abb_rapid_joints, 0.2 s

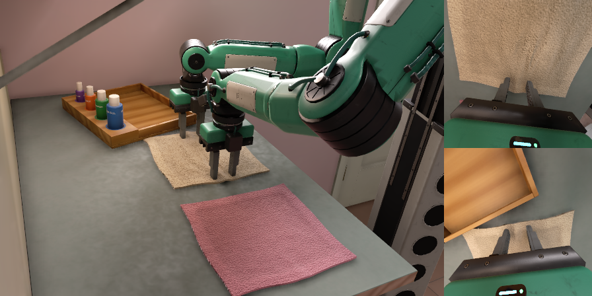R joints 0 -8 -2 92 -9 -92 74, 463 -178 15, 1 -1 -100, -95 -30 0, 37. L joints 39 20 -89 91 40 -76 6, 402 22 16, 1 -1 -100, -95 -31 0, 36. Torso joints 887. Base. Camera 545 823 523, -15 -86 -48, -99 13 7
T_ROB_R: MoveAbsJ [0.1,-8.2,-2.1,91.6,-8.5,-91.6,74.2], vmax, fine, tool0;
T_ROB_R: g_MoveTo 36.7;
T_ROB_L: MoveAbsJ [38.9,19.8,-89.4,91.2,40.2,-75.6,5.8], vmax, fine, tool0;
T_ROB_L: g_MoveTo 35.9;
Set_torso [886.6];
Set_base [0.0,0.0,0.0];

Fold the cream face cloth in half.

T_ROB_R: MoveAbsJ [0.0,-8.2,-2.1,91.2,-8.5,-91.2,74.2], vmax, fine, tool0;
T_ROB_R: g_MoveTo 27.8;
T_ROB_L: MoveAbsJ [38.9,19.8,-89.4,91.0,40.3,-75.5,5.6], vmax, fine, tool0;
T_ROB_L: g_MoveTo 25.8;
Set_base [0.0,0.1,0.0];
